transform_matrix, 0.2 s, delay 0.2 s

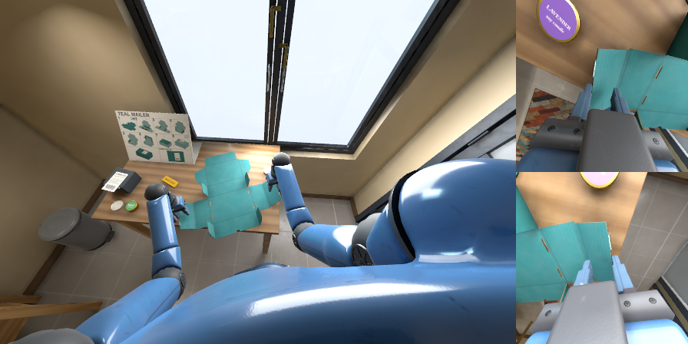R 508 -242 60, 0 7 -100, -1 -100 -7, 38. L 509 233 60, 0 -8 -100, 0 -100 8, 37. Base. Camera 98 -22 862, 55 -17 -82, -30 -95 0
right matrix: 1.000 -0.005 0.005 0.508 -0.005 -0.998 0.069 -0.242 0.004 -0.069 -0.998 0.060; gripper: 0.038
left matrix: 1.000 -0.001 0.002 0.509 -0.001 -0.997 -0.075 0.233 0.002 0.075 -0.997 0.060; gripper: 0.037
base: 0.000 0.000 0.000

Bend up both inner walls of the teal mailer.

right matrix: 1.000 -0.006 0.002 0.508 -0.006 -0.994 0.113 -0.200 0.001 -0.113 -0.994 0.078; gripper: 0.036
left matrix: 1.000 -0.009 -0.003 0.508 -0.009 -0.993 -0.117 0.192 -0.002 0.117 -0.993 0.078; gripper: 0.036
